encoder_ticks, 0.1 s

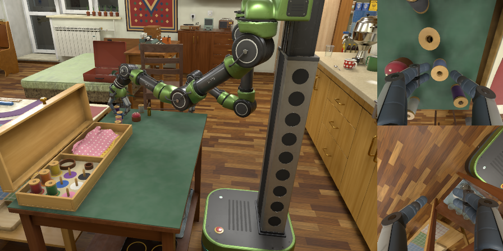R joints 26 -10 125 -14 -77 -159, 399 -406 709, 0 0 -100, -67 74 -1, 50, tips 0 -34 146, 12 32 147, -12 33 147. L joints -27 45 63 -14 -70 -159, 714 -68 802, 0 0 -100, 100 -10 0, 39, tips 0 28 145, 12 -27 146, -12 -28 146. Torso joints 458. Base. Camera 172 1264 1371, 12 -90 -42, -99 -14 1
2344,1934,3466,1885,1176,234,50,0,-34,146,12,32,147,-12,33,147,1745,2557,2761,1886,1252,243,39,0,28,145,12,-27,146,-12,-28,146,458,0,0,2048

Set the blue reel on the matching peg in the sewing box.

2344,1934,3466,1885,1176,234,50,0,-34,146,12,33,147,-12,33,147,1746,2556,2762,1887,1251,242,38,0,27,145,12,-25,146,-12,-26,146,458,0,0,2048
